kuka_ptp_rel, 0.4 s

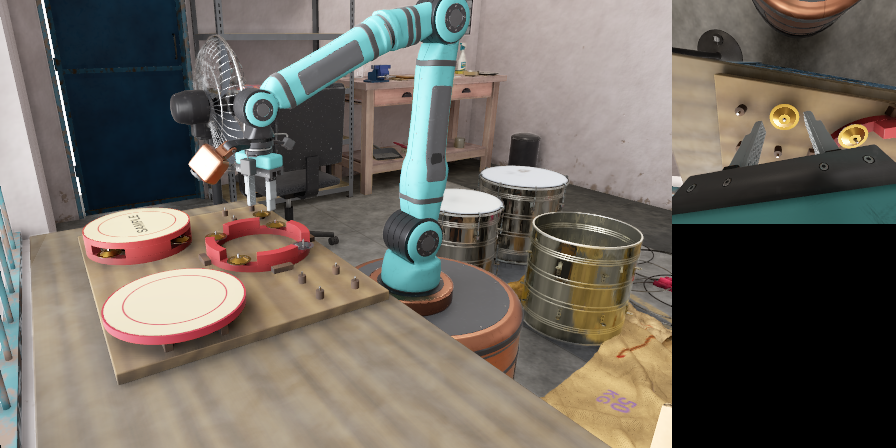R joints 1 -9 125 0 65 -24, 526 -7 57, 0 0 -100, -39 92 0, 55. Camera 931 1053 424, -47 -81 -35, -87 50 0

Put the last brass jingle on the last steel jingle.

PTP_REL {A1 -0.08, A2 0.65, A3 1.30, A4 0.00, A5 -1.93, A6 0.32}
